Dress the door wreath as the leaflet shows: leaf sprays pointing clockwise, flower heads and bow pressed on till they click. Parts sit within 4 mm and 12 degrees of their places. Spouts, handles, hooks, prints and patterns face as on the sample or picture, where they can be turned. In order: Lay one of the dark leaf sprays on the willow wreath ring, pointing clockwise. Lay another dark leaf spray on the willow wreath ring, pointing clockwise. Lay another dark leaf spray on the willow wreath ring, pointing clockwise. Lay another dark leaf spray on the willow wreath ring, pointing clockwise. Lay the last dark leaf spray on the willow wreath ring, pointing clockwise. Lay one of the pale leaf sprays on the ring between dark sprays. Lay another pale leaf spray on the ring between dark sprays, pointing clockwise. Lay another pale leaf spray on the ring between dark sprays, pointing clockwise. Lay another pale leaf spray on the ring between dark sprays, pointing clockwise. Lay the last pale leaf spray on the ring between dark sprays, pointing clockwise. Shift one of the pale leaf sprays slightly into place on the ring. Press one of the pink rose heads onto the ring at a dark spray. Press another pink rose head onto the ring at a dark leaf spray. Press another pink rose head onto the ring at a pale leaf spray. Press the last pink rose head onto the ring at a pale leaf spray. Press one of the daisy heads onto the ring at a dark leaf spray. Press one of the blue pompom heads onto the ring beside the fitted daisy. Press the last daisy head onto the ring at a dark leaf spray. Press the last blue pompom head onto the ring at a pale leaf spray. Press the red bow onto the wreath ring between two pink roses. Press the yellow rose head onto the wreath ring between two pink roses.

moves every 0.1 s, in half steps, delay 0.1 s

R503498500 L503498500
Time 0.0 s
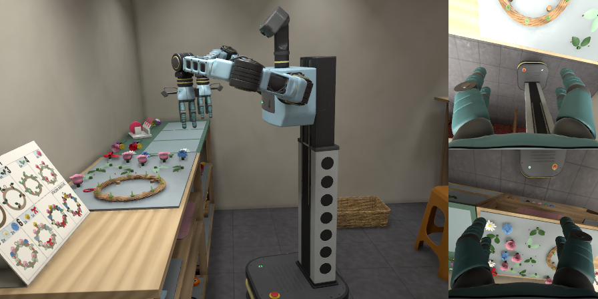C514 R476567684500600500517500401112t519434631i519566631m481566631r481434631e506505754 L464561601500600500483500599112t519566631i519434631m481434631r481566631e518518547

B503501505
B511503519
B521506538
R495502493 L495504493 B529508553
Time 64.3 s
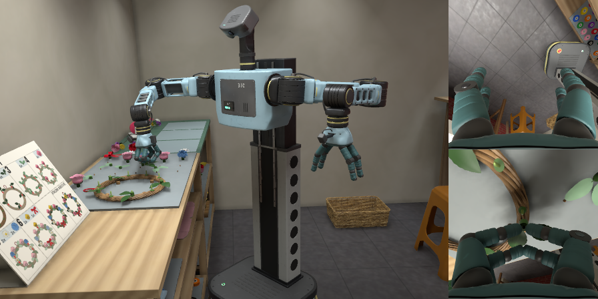C514 R418610628509599495545500589004t519491609i519511609m481506608r481494608e419537705 L580589517500600500433500574112t519566631i519434631m481434631r481566631e628540576

R499506501
R496514502
R496524502
R496528502500502500500
R499524501
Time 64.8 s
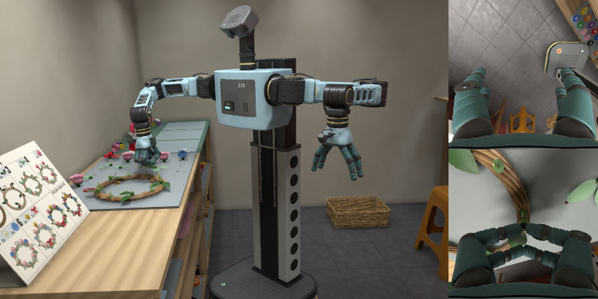C514 R418612628509599495545500589004t519491609i519511609m481506608r481494608e419538704 L580589517500600500433500574112t519566631i519434631m481434631r481566631e628540576

R499518501
R501516501
R501518501
R501520501
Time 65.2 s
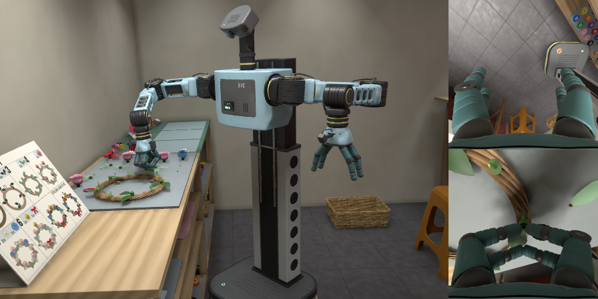C514 R417616628509599495546500589004t519491609i519511609m481506608r481494608e418539703 L580589517500600500433500574112t519566631i519434631m481434631r481566631e628540576

R500522503
R500520503
R500516503
R501510501
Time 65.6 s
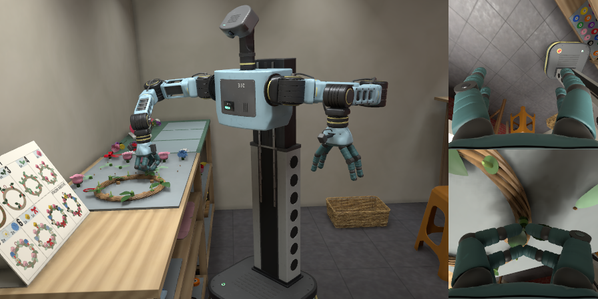C514 R417619628509599495546500589004t519491609i519511609m481506608r481494608e418540703 L580589517500600500433500574112t519566631i519434631m481434631r481566631e628540576

hold
R501502501
hold
hold
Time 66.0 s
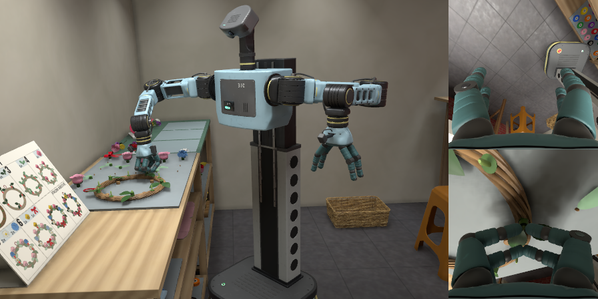C514 R417620628509599495546500589004t519491609i519511609m481506608r481494608e418540702 L580589517500600500433500574112t519566631i519434631m481434631r481566631e628540576

hold
R500500500500510500500
R499500499499522499500
R497500497499532499500
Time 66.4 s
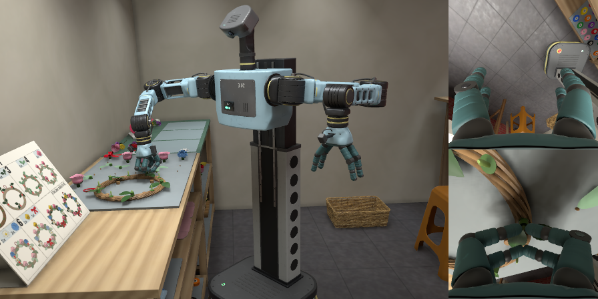C514 R417620628509599495548500588004t519491609i519511609m481506608r481494608e418540702 L580589517500600500433500574112t519566631i519434631m481434631r481566631e628540576

R497500497500534500500
R499500499500526500500
hold
hold
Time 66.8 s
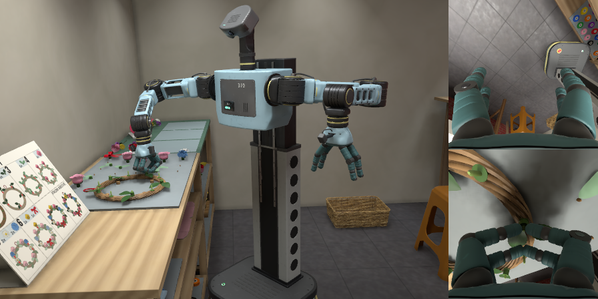C514 R417620627508599493562500578004t519491609i519511609m481506608r481494608e418540703 L580589517500600500433500574112t519566631i519434631m481434631r481566631e628540576

hold
hold
hold
hold
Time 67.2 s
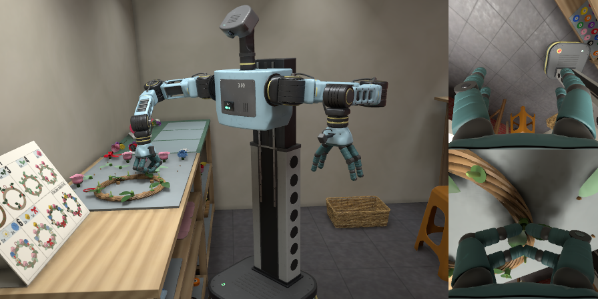C514 R417620627508599493563500578004t519491609i519511609m481506608r481494608e418540703 L580589517500600500433500574112t519566631i519434631m481434631r481566631e628540576

hold
hold
hold
hold
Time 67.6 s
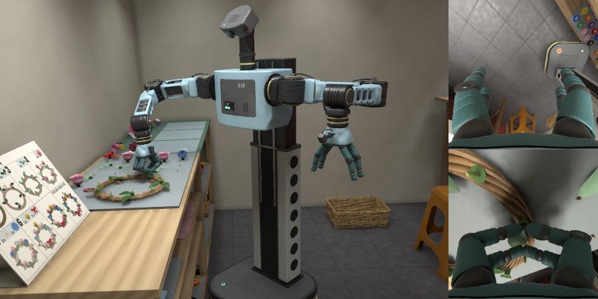C514 R417620627508599493563500578004t519491609i519511609m481506608r481494608e418540703 L580589517500600500433500574112t519566631i519434631m481434631r481566631e628540576

hold
hold
hold
hold
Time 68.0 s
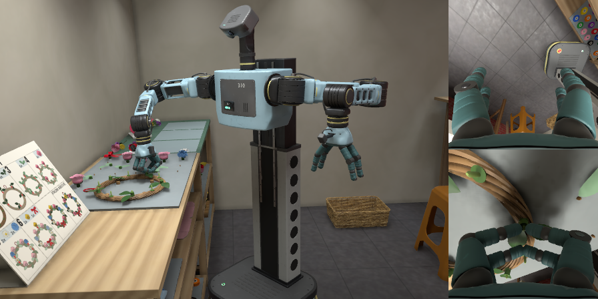C514 R417620627508599493563500578004t519491609i519511609m481506608r481494608e418540703 L580589517500600500433500574112t519566631i519434631m481434631r481566631e628540576

hold
hold
hold
hold
hold
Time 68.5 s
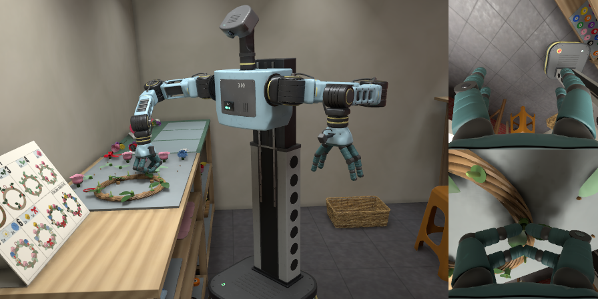C514 R417620627508599493563500578004t519491609i519511609m481506608r481494608e418540703 L580589517500600500433500574112t519566631i519434631m481434631r481566631e628540576

hold
hold
hold
hold
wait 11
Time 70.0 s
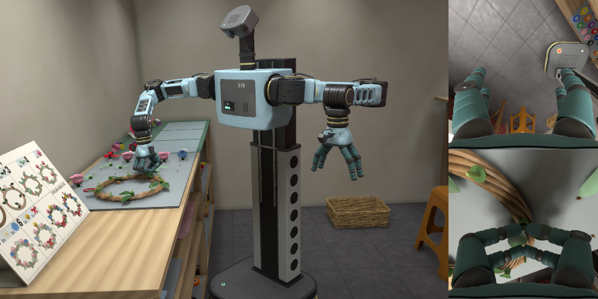C514 R417620627508599493563500578004t519491609i519511609m481506608r481494608e418540703 L580589517500600500433500574112t519566631i519434631m481434631r481566631e628540576

Rt500503499i500495497m500497498r500503498
R500498503t500501500i500499500m500499500r500501500
R500494503t500498500i500502500m500502500r500498500
R500490503t500496500i500504500m500504500r500496500
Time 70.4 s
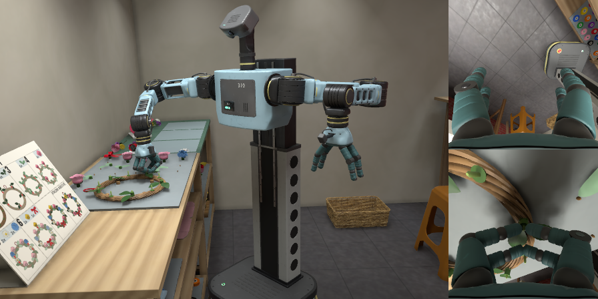C514 R417620627508599493563500578004t519491609i519511609m481506608r481494608e418540703 L580589517500600500433500574112t519566631i519434631m481434631r481566631e628540576

R502478510t500493500i500506500m500507500r500493500
R504470525500502500500t500495500i500503500m500507500r500493500
R506468556
R511474590500504500500r500497501
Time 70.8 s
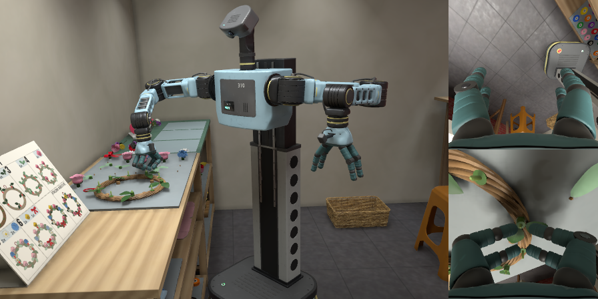C514 R417617629508599493564500577014t519485609i519515609m481513608r481487608e419540705 L580589517500600500433500574112t519566631i519434631m481434631r481566631e628540576

R514484622500506500500
R518494642500506500500m500501501
R518498639500506500500e611496610
R515500621e606500589
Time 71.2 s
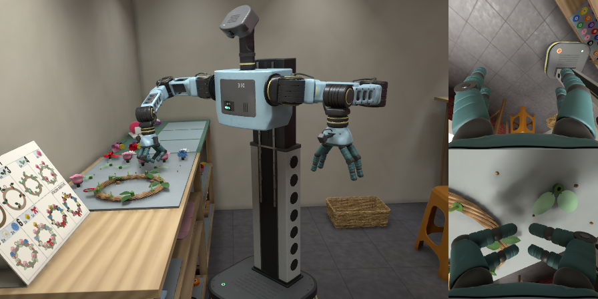C514 R419614648508599492566501575014t519485609i519515609m481515609r481485609e430538721 L580589517500600500433500574112t519566631i519434631m481434631r481566631e628540576

R512500586503504500500
R507500552
R504502525
hold
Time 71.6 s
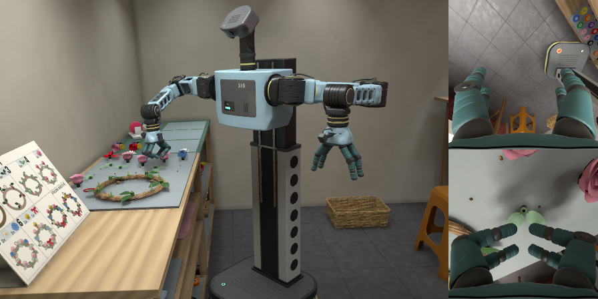C514 R421614662507599493567501574014t519485609i519515609m481515609r481485609e444538733 L581588517500600500433500574112t519566631i519434631m481434631r481566631e628541576

hold
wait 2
R500502500
hold
hold
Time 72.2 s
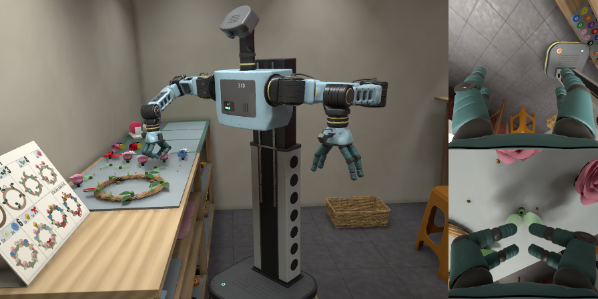C514 R421614663507599493567500574014t519485609i519515609m481515609r481485609e445538734 L581588517500600500433500574112t519566631i519434631m481434631r481566631e628541576

hold
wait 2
R499512499
R497524497
R497538497499500499500
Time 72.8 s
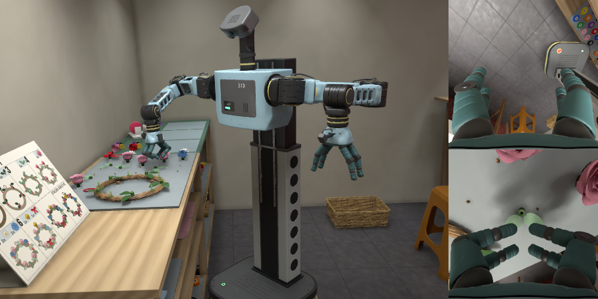C514 R420616662508599493567500574014t519485609i519515609m481515609r481485609e444538733 L581588517500600500433500574112t519566631i519434631m481434631r481566631e628541576

R499546499
R500544500
R500536500
R500524500
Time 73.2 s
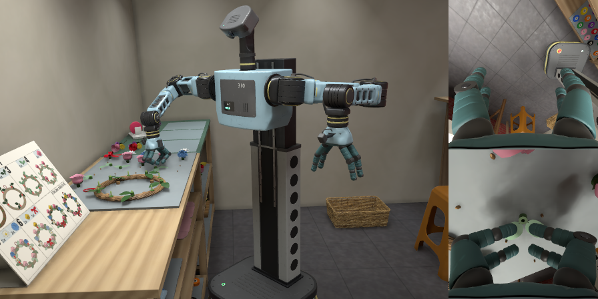C514 R420623662508599493567500574014t519485609i519515609m481515609r481485609e442538732 L580588517500600500433500574112t519566631i519434631m481434631r481566631e628541576

R500516500t500505500i500495500m500495500r500505500
R501510501
R501506501t500505500i500495500m500495500r500505500
Rt500505500i500495500m500495500r500505500
